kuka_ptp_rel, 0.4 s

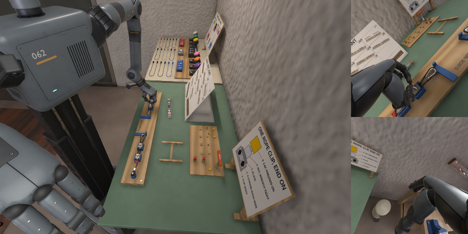R joints 26 50 8 138 55 -115 40, 477 -283 532, 0 0 -100, 100 0 0, 96, tips 17 -13 122, 29 106 123, 6 107 125, -18 107 121. L joints -51 91 -45 103 -83 -41 169, 102 437 69, 1 1 -100, -98 -19 -1, 0, tips 17 -34 108, 25 -55 109, 6 -44 68, -13 -42 61. Torso joints 864. Base. Camera 671 -299 794, -34 65 -68, 88 47 2

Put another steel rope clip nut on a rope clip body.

R: PTP_REL {A1 -0.01, A2 0.00, A3 -0.01, A4 -0.05, A5 -0.01, A6 0.03, A7 -0.03}
L: PTP_REL {A1 0.29, A2 -0.66, A3 -0.17, A4 -0.59, A5 -0.41, A6 0.21, A7 0.04}
